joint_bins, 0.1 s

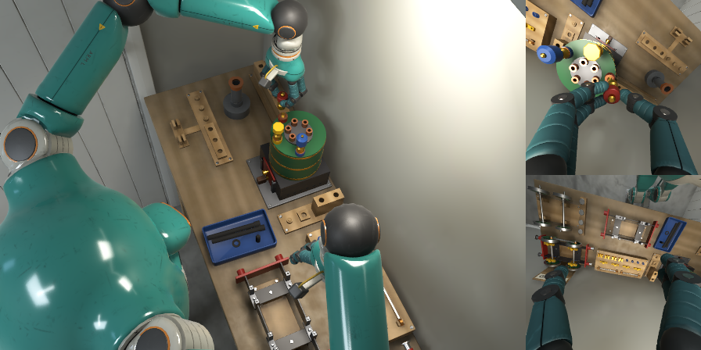R joints 126 98 -73 120 128 -109 -34, 295 -303 405, 1 -1 -100, 0 100 -1, 126, tips 0 -75 146, 12 74 147, -12 74 147. L joints 124 47 -103 74 -58 83 150, 538 121 282, -1 1 -100, -24 97 1, 14, tips 0 16 145, 12 -14 146, -12 -16 146. Torso joints 473. Base. Camera 30 -445 1277, 31 38 -87, 80 -61 2

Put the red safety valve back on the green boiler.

128 128 128 128 128 128 128 255 128 128 128 128 128 128 128 128 128 126 128 128 129 127 126 130 1 128 128 128 128 128 128 128 128 128 128 128 128 128
